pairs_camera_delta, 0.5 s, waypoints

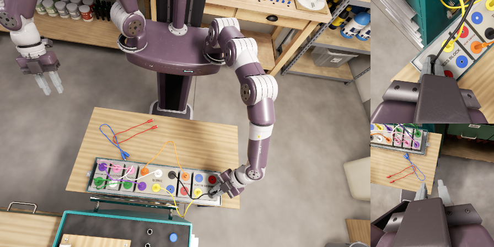R -462 -119 647, 2 77 64, -96 19 -20, 30. L 125 291 781, -54 60 59, -53 -79 32, 11. Base. Camera 873, 11 -41 -90

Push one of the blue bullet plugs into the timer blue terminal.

R: position x=+1 y=+4 z=-1 rotation rx=+0.2 ry=+0.0 rz=+0.0 | L: position x=+1 y=+4 z=+1 rotation rx=-0.2 ry=-0.1 rz=+0.0 grip=-11 | base forward=+0 left=+0 turn_left=+0.0
